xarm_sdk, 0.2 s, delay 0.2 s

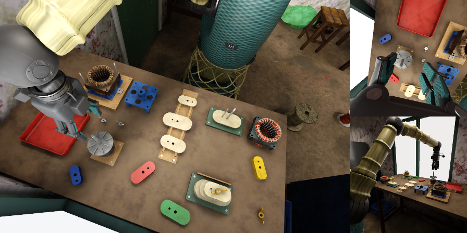R 863 -350 202, 0 0 -100, -100 -1 0, 66. Camera 979 -91 642, -44 -7 -89, -32 94 9
arm.set_servo_cartesian([863.5, -349.8, 201.6, -179.8, -0.2, -89.2])
arm.set_gripper_position(500)

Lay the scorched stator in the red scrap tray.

arm.set_servo_cartesian([783.6, -389.5, 192.8, -179.6, -0.2, -89.2])
arm.set_gripper_position(847)
